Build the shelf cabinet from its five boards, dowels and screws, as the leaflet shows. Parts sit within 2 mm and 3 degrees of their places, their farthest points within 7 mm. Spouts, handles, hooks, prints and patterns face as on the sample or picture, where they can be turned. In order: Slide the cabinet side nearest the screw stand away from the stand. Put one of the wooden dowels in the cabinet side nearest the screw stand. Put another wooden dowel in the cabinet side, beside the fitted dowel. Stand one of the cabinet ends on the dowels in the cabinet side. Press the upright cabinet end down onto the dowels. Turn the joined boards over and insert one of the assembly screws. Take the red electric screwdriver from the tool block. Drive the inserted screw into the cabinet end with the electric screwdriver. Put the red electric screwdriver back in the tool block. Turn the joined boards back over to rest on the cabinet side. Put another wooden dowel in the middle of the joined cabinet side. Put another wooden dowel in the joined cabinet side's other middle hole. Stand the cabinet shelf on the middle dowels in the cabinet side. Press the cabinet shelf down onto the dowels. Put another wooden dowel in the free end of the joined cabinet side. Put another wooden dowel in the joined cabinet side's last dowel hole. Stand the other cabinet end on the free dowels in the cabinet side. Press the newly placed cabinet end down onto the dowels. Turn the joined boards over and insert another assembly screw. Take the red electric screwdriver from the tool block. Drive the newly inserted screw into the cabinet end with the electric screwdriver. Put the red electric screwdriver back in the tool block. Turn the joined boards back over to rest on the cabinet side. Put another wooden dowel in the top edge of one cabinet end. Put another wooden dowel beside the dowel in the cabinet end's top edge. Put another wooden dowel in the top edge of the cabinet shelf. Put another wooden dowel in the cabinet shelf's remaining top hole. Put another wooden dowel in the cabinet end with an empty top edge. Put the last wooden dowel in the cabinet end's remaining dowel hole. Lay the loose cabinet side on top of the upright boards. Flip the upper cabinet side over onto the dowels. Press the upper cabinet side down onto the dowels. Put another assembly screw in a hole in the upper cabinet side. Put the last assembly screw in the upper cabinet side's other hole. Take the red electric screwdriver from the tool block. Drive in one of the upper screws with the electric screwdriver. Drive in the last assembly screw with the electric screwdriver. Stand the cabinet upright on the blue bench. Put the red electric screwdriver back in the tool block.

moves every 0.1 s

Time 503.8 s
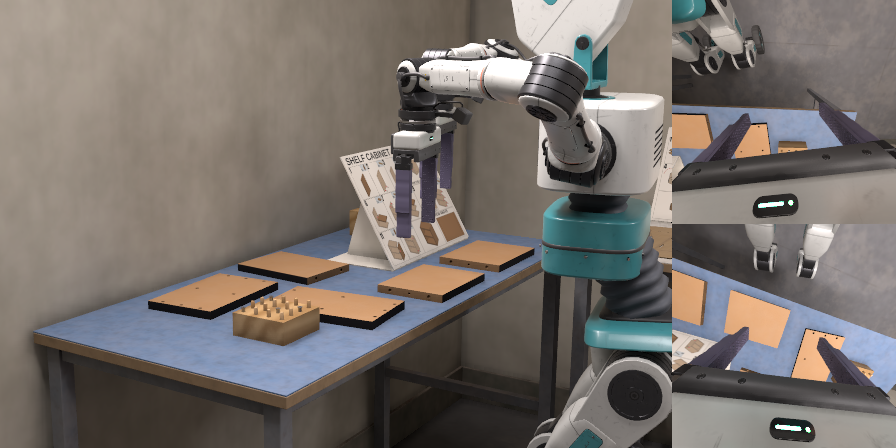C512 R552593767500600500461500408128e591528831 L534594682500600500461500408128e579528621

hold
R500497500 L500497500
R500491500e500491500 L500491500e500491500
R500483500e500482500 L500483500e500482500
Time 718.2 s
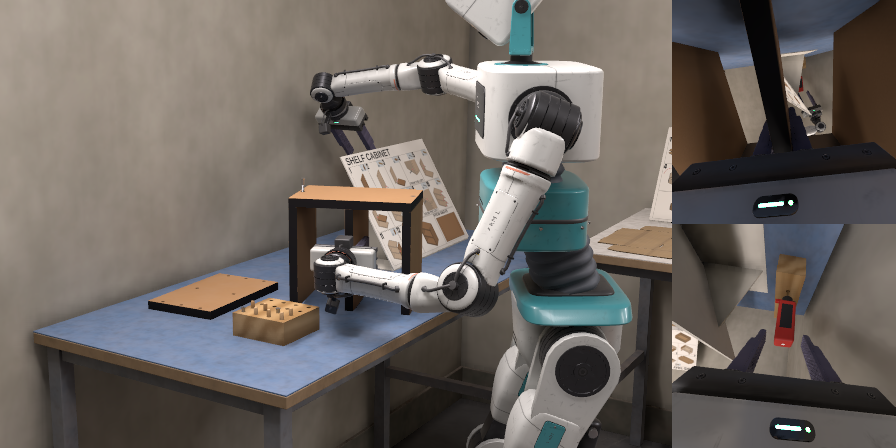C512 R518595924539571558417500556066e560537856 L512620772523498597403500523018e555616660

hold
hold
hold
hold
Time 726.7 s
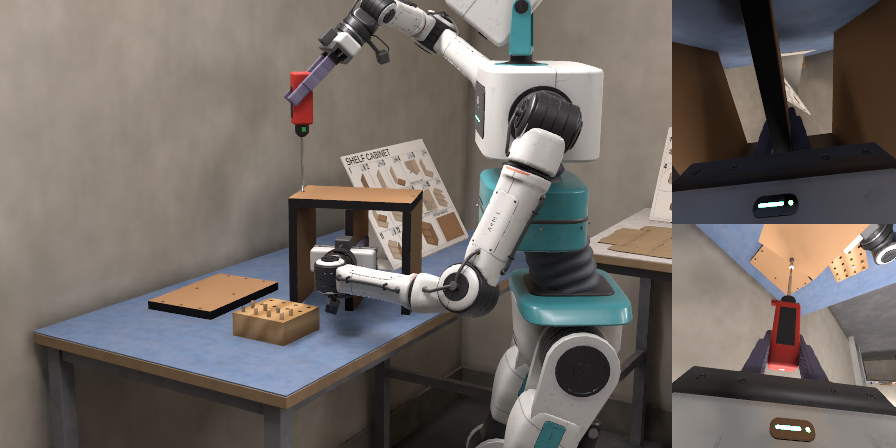C512 R475546770432571485521499402042e556512845 L512620772523498597403500523018e555616660

R500505500
R500506500
R500508500
R500509500
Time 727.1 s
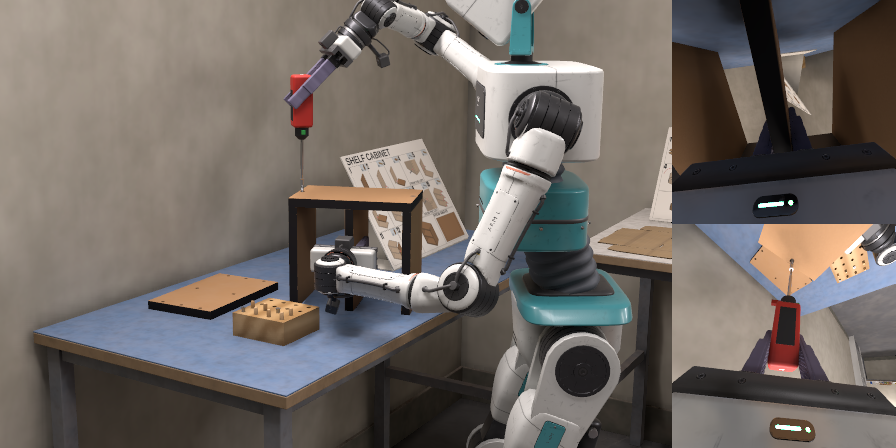C512 R475547770431571485521499402042e556512845 L512620772523498597403500523018e555616660

R500510501
hold
hold
hold
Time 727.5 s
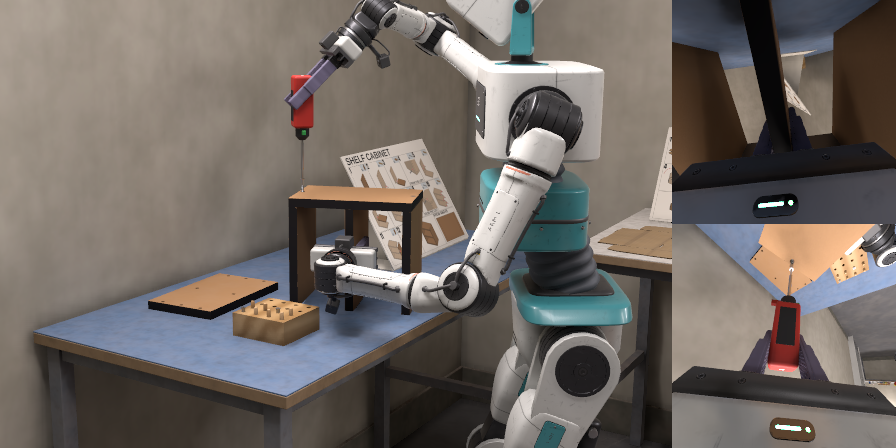C512 R475547770431571484521499402042e556513846 L512620772523498597403500523018e555616660

hold
R499508500
hold
hold
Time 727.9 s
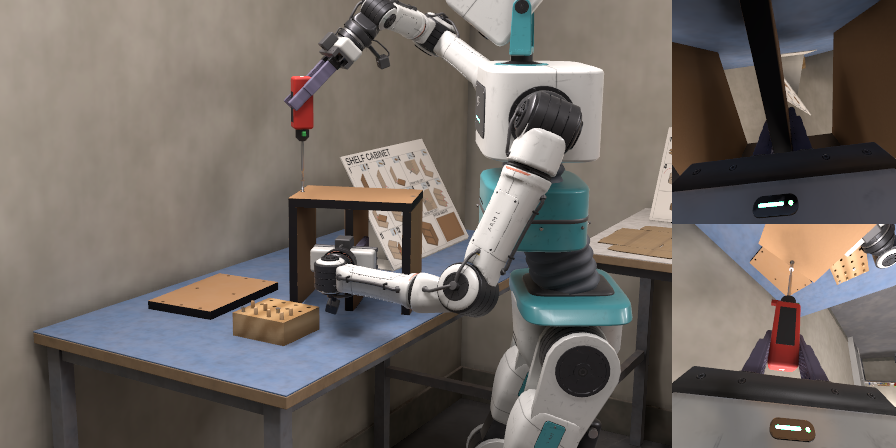C512 R475548770431571485522500402042e556513845 L512620772523498597403500523018e555616660

hold
hold
hold
hold
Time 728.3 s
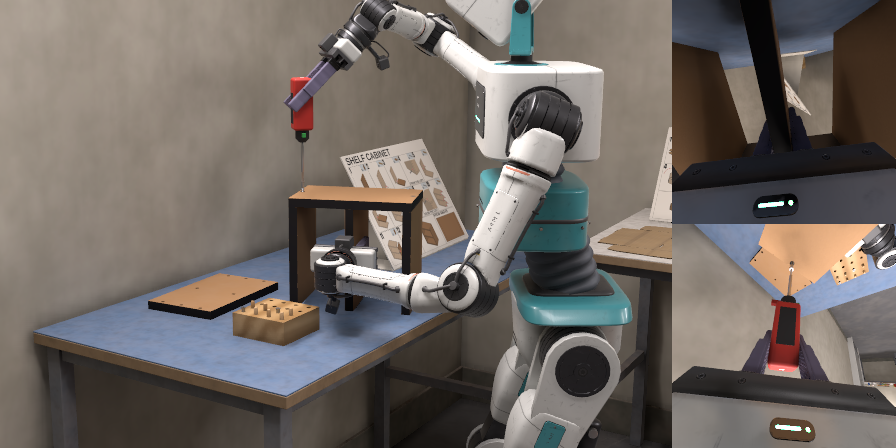C512 R475548770432571484522500402042e556513846 L512620772523498597403500523018e555616660

hold
R500504501
hold
hold
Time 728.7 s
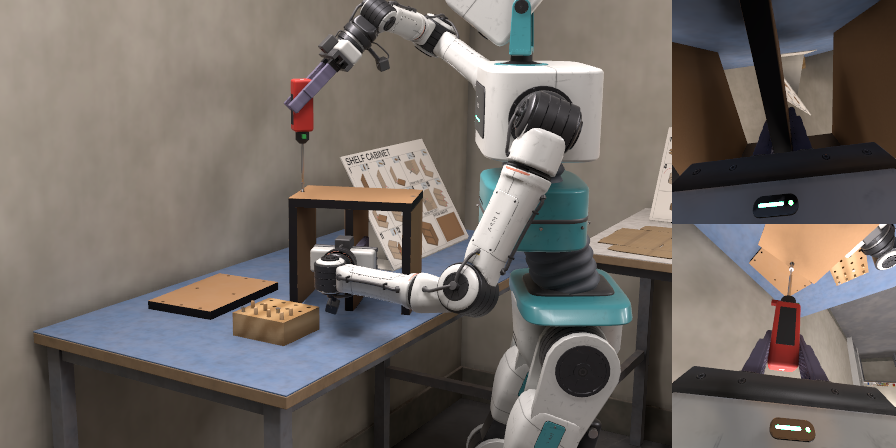C512 R475549770432571484522499402042e556514846 L512620772523498597403500523018e555616660

R499503501
R499503501
R499503501
hold
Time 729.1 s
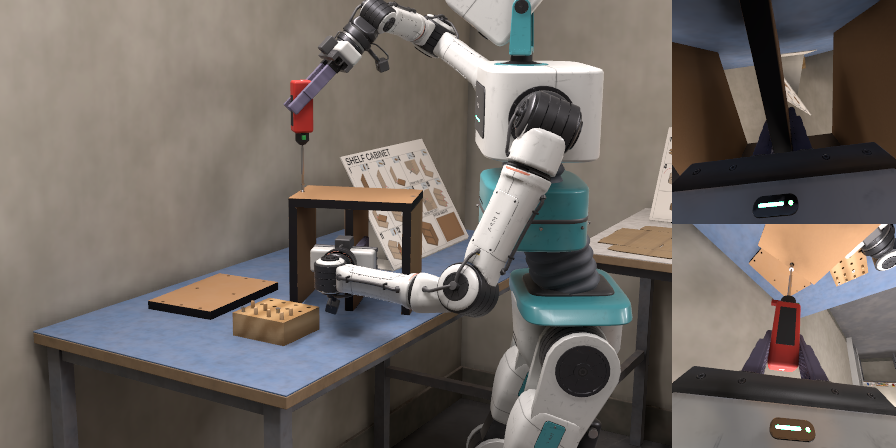C512 R475550770432571484522499403042e556514846 L512620772523498597403500523018e555616660

R500503501
hold
hold
R499503501
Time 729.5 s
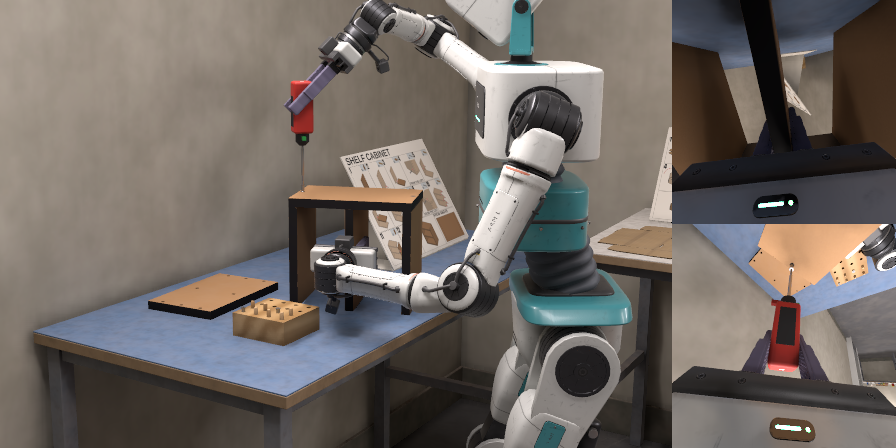C512 R475550770432571484523499403042e556514846 L512620772523498597403500523018e555616660

hold
R499503501
hold
R500503501
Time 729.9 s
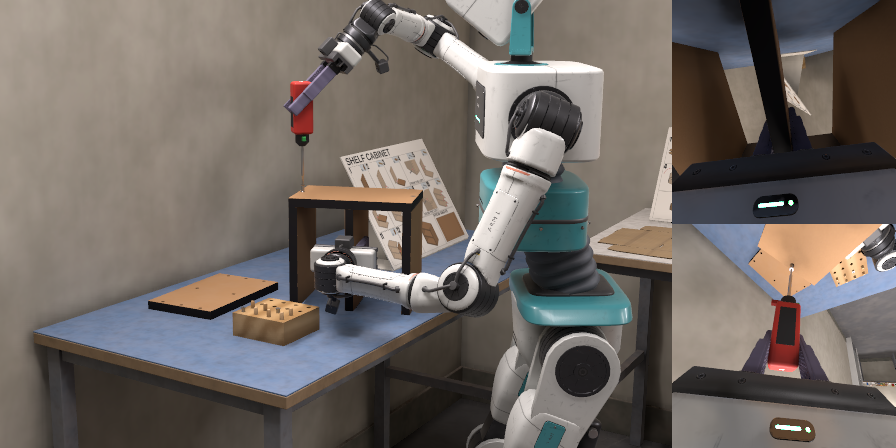C512 R475550770432571484523499403042e556514846 L512620772523498597403500523018e555616660

R500504501
hold
R499504501
hold
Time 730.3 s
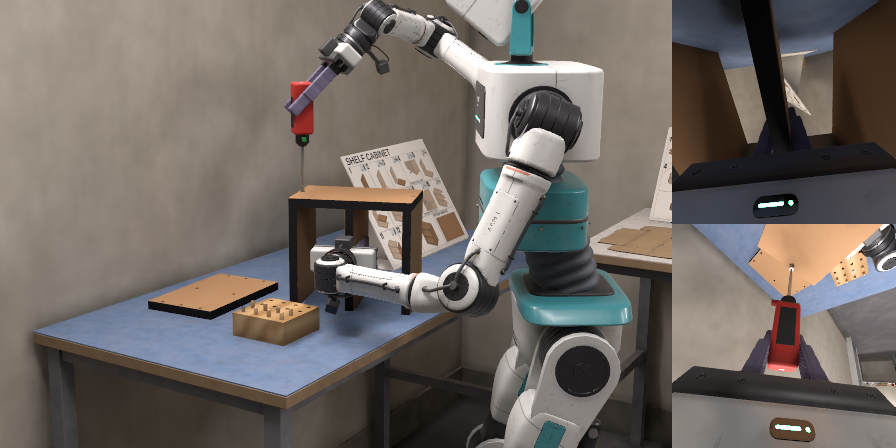C512 R475551770432571484523499403042e556514846 L512620772523498597403500523018e555616660

R499505501
hold
hold
R499505501
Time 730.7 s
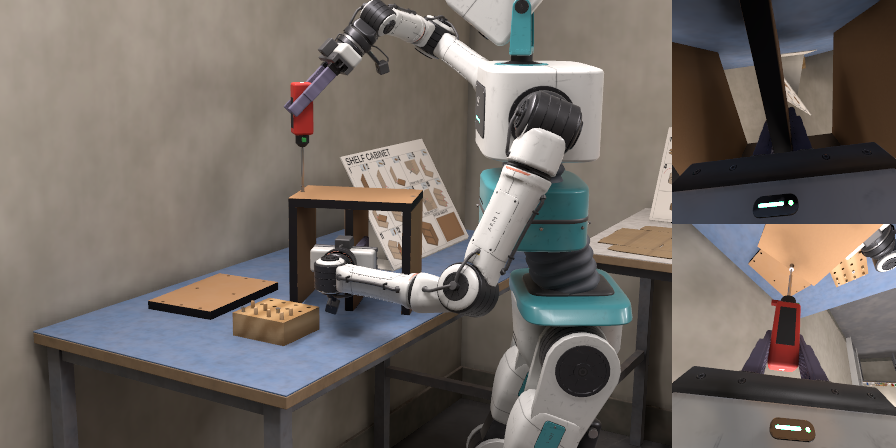C512 R475551770432571483523499403042e556514846 L512620772523498597403500523018e555616660

hold
R499506501
hold
R499506501
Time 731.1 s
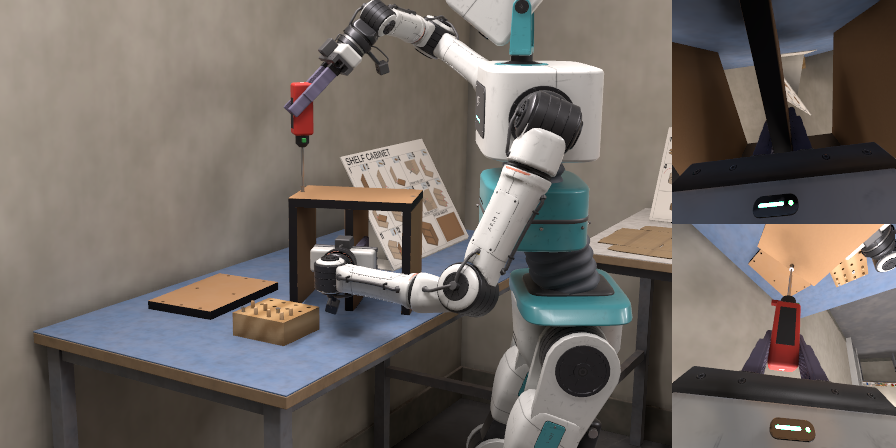C512 R475551770432571483523499403042e556515846 L512620772523498597403500523018e555616660

hold
R499507502
hold
R499507501
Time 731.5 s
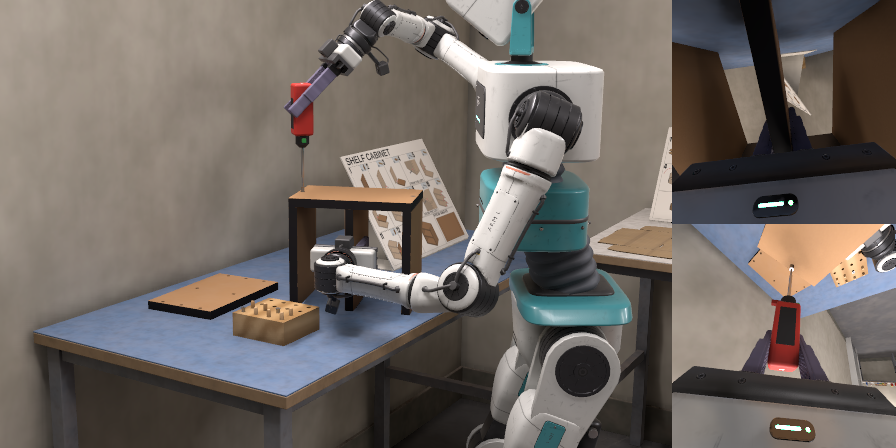C512 R475551770432571483523499403042e556515847 L512620772523498597403500523018e555616660

R499507501
R499508501
hold
hold
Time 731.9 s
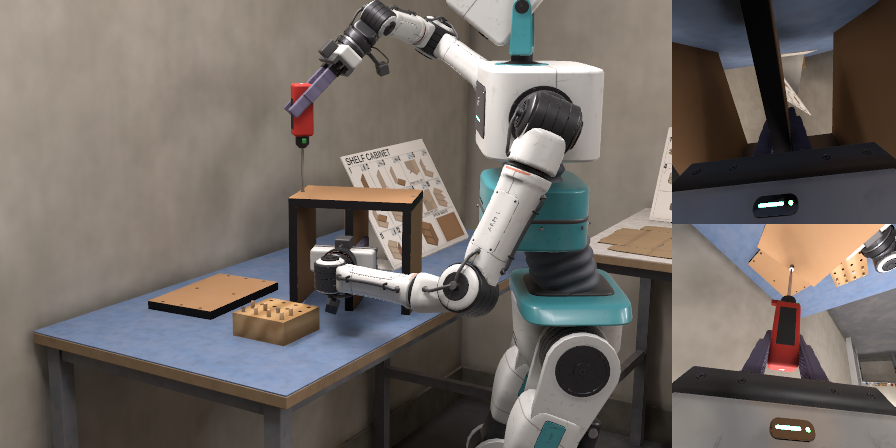C512 R475551770432571483523499403042e556515847 L512620772523498597403500523018e555616660

R499508501
hold
R499509501
hold
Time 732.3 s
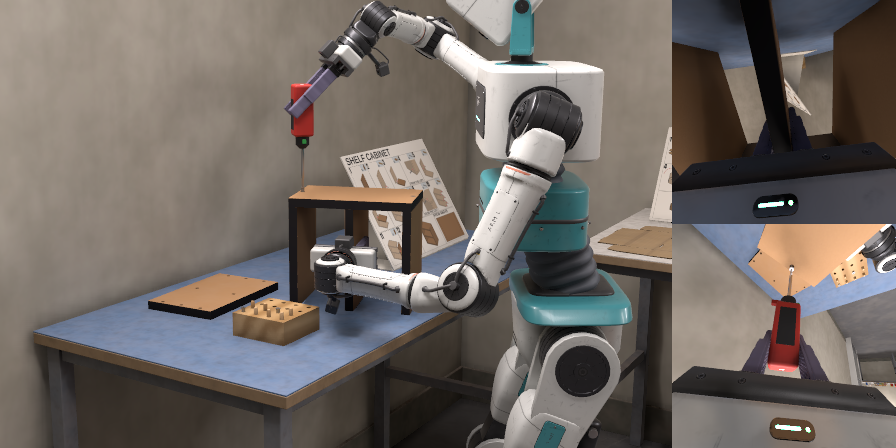C512 R475552770432571483523499403042e556515847 L512620772523498597403500523018e555616660

hold
R499509502
R499510502
hold
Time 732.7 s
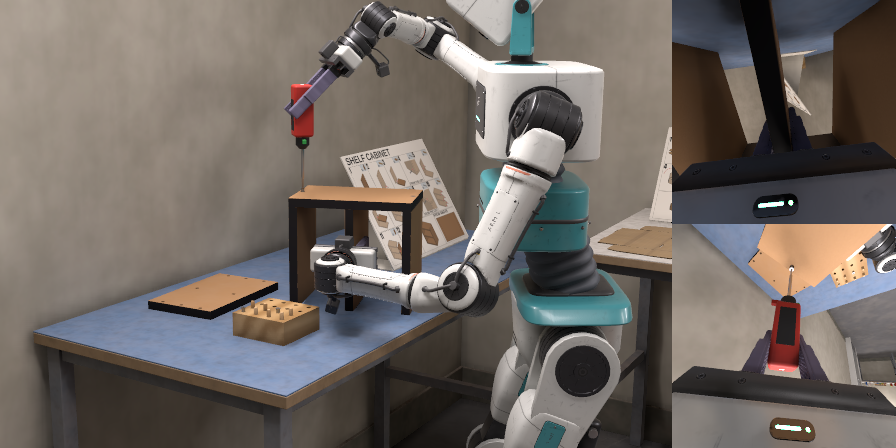C512 R475552770431571483523499403042e557515847 L512620772523498597403500523018e555616660

hold
R498510501
hold
R499510502
